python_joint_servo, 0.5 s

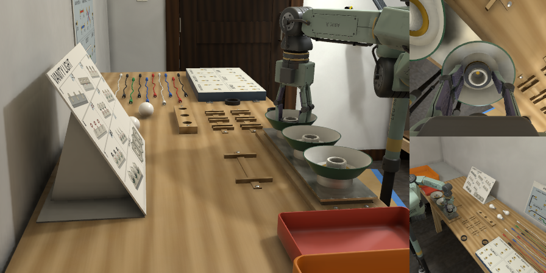R joints -71 110 68 138 61 89 74, 516 -25 925, 0 -1 -100, 58 -81 1, 61. Torso joints 608. Base. Camera 1029 1040 1253, -24 -92 -31, -97 25 1
arm.servo_j([-1.239, 1.911, 1.193, 2.407, 1.066, 1.549, 1.287])
arm.gripper.move(0.061)
torso.move(0.608)
base.move(0.000, 0.000, 0.000)

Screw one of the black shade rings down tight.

arm.servo_j([-1.240, 1.919, 1.196, 2.405, 1.062, 1.543, 0.083])
